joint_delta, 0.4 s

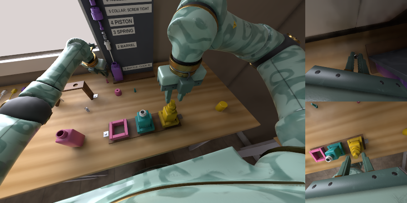R joints 94 39 -67 134 -130 137 48, 340 -140 168, 0 0 -100, -5 -100 0, 33. L joints 77 11 -50 49 77 -93 -151, 711 138 30, 33 -16 -93, -43 -90 1, 12. Torso joints 281. Base. Camera 159 -18 445, 55 -14 -82, -25 -97 0

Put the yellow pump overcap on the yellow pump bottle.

R526665516532559485343500 L498502500506501498504497 B500500500
